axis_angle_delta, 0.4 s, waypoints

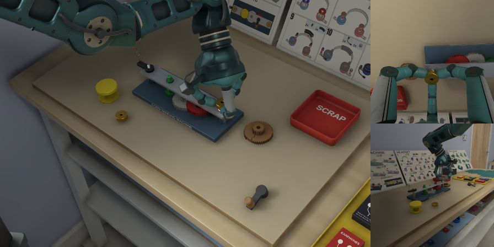R 369 -344 74, 0 -1 -100, 92 40 0, 22, tips 0 -20 136, 16 9 135, -16 9 135. Base. Camera -441 -454 894, 67 16 -72, 13 -99 -9

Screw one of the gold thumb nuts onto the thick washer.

position: -0.1 0.0 0.0; rotation: -0.01 0.00 -1.00 12.9; gripper: 2.3; thumb: 0.0 -0.1 0.0; index: 0.1 0.0 0.0; middle: -0.1 0.0 0.0
base: 0.0 0.0 0.0
